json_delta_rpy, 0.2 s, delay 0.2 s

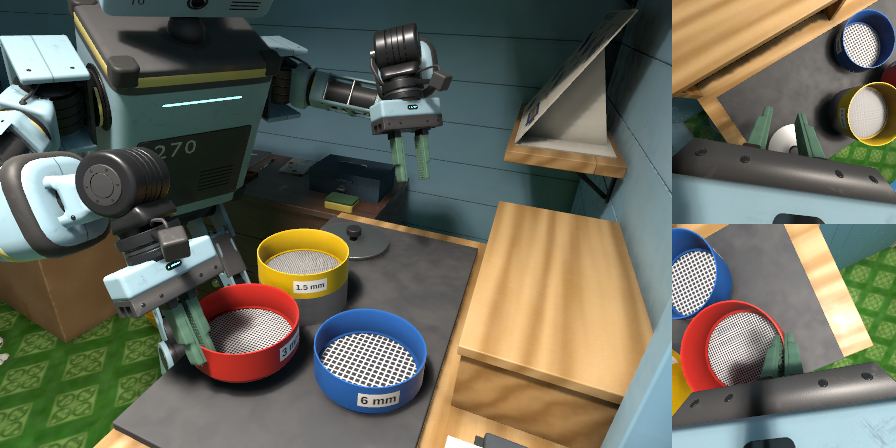R 638 -252 77, 45 9 -89, 22 -98 1, 4. L 588 167 186, 39 -13 -91, -33 -94 0, 32. Camera 1018 -389 437, -67 59 -45, 66 75 3

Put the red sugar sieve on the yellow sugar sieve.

{"right": {"position": {"x": -2.0, "y": 5.0, "z": 44.2}, "rotation": {"roll": -0.1, "pitch": -0.1, "yaw": 1.1}, "grip": 0.00}, "left": {"position": {"x": 0.0, "y": 0.1, "z": 0.0}}}
